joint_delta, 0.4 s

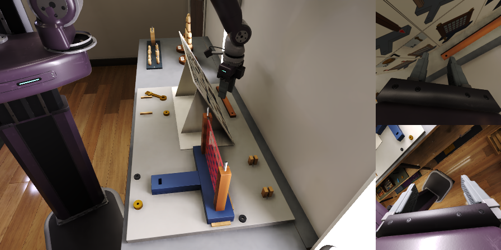R joints 12 -3 30 131 57 31 75, 319 -145 320, 16 41 -90, 67 -72 -21, 94. L joints 72 67 -4 84 -8 35 -43, 185 644 143, -9 -1 -100, -39 92 2, 42. Torso joints 872. Base. Camera 749 143 602, -66 39 -64, 51 86 1

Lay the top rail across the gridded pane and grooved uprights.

L531630485343297539299500
